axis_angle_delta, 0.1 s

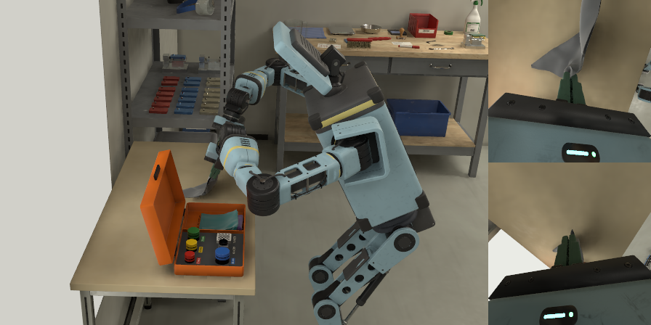R 510 -148 96, 31 37 -87, -94 0 -34, 2. L 514 64 95, 32 -36 -87, -94 0 -35, 2. Base. Camera 379 2057 1052, 1 -91 -41, -100 -3 3

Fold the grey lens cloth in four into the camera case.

right position: -1.9 0.0 -1.9; rotation: -0.72 -0.69 -0.01 0.6; gripper: 0.2
left position: -1.9 0.0 -2.0; rotation: 0.73 -0.48 0.49 1.0; gripper: 0.1
base: 0.0 0.0 0.0
